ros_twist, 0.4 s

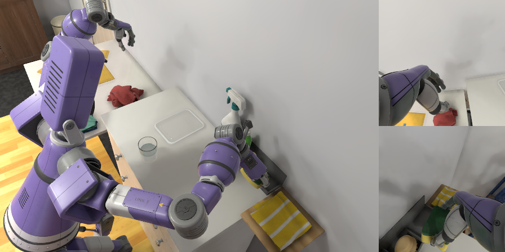R 564 -420 1102, 34 9 -93, 0 -100 -10, 73, tips 15 5 125, 23 93 128, 7 93 125, -10 43 56. L 495 340 1271, 3 -8 -100, -94 -34 0, 32, tips 15 -23 124, 23 -70 126, 6 -70 125, -10 -40 66. Base. Camera 13 -694 1955, 43 52 -74, 78 -62 2

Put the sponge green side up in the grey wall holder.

right_twist: {linear: {x: 0.112, y: -0.035, z: -0.045}, angular: {x: 0.00, y: 0.00, z: -0.12}}
right_gripper: {position: 0.058}
right_thumb: {thumb_x: 0.000, thumb_y: 0.000, thumb_z: 0.000}
right_index: {index_x: 0.000, index_y: 0.000, index_z: 0.000}
right_middle: {middle_x: 0.000, middle_y: 0.000, middle_z: 0.000}
right_ring: {ring_x: 0.000, ring_y: 0.000, ring_z: 0.000}
left_twist: {linear: {x: 0.000, y: 0.000, z: 0.000}, angular: {x: 0.00, y: 0.00, z: 0.00}}
left_gripper: {position: 0.032}
left_thumb: {thumb_x: 0.000, thumb_y: 0.000, thumb_z: 0.000}
left_index: {index_x: 0.000, index_y: 0.000, index_z: 0.000}
left_middle: {middle_x: 0.000, middle_y: 0.000, middle_z: 0.000}
left_ring: {ring_x: 0.000, ring_y: 0.000, ring_z: 0.000}
cmd_vel: {linear: {x: 0.000, y: 0.000}, angular: {z: 0.000}}
